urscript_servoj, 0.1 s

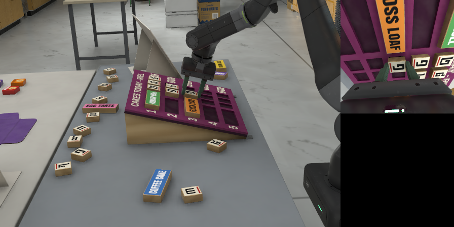R joints 35 35 81 -1 45 57, 497 -391 896, 26 -20 -94, 96 0 27, 45. Torso joints 346. Base. Camera 547 1097 1424, 2 -93 -38, -100 0 -5
servoj([0.6145, 0.6084, 1.4111, -0.0127, 0.7864, 0.9899])
rq_move(151)
set_torso([0.346])
set_base([0.000, 0.000, 0.0000])

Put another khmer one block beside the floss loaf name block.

servoj([0.6132, 0.6185, 1.4142, -0.0134, 0.7732, 0.9917])
rq_move(176)
set_base([0.000, 0.000, -0.0001])
